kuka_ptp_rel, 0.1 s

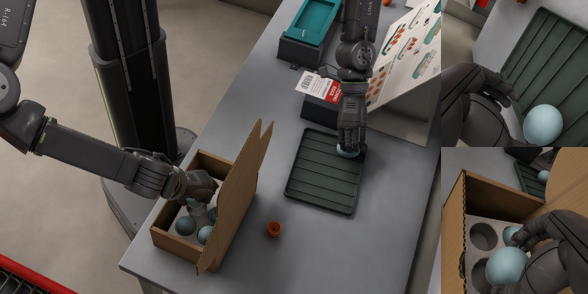R joints 71 45 -107 88 -66 33 119, 479 -145 85, 0 0 -100, 14 99 0, 38, tips 13 13 104, 20 63 105, 5 63 105, -8 36 48, -19 35 44. L joints 82 47 -131 86 21 -7 44, 549 252 68, 25 18 -95, -58 82 0, 53, tips 12 -6 104, 18 -72 106, 3 -72 105, -10 -72 102, -23 -74 92. Torso joints 903. Base. Camera 922 -400 989, -47 34 -82, 58 81 0

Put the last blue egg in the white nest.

R: PTP_REL {A1 -0.74, A2 -0.36, A3 0.23, A4 -0.80, A5 0.25, A6 -0.16, A7 -0.75}
R: GRIP(22.8)
L: PTP_REL {A1 -1.97, A2 -0.51, A3 1.30, A4 -1.87, A5 -0.54, A6 0.66, A7 -0.20}
L: GRIP(47.2)
L: SET_thumb({thumb_x -0.1, thumb_y -5.6, thumb_z 0.0})
L: SET_index({index_x 0.0, index_y 4.2, index_z 0.0})
L: SET_middle({middle_x 0.0, middle_y 4.7, middle_z 0.0})
L: SET_ring({ring_x 0.0, ring_y 4.9, ring_z 0.0})
L: SET_little({little_x 0.0, little_y 4.4, little_z 0.0})
